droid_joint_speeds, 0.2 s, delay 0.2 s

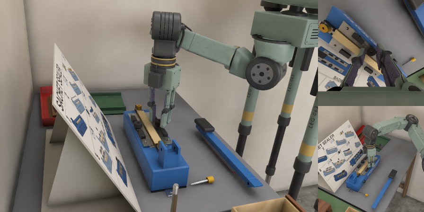R joints 62 99 -72 121 -73 101 -151, 616 -2 855, 0 0 -100, -54 84 0, 29. Torso joints 539. Base. Camera 986 619 1201, -47 -79 -40, -87 48 7

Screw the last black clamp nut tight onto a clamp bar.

[0.07, 0.28, -0.14, 0.01, 0.15, -0.26, 2.12, 0.84, 0.000, 0.000, 0.000, 0.00]
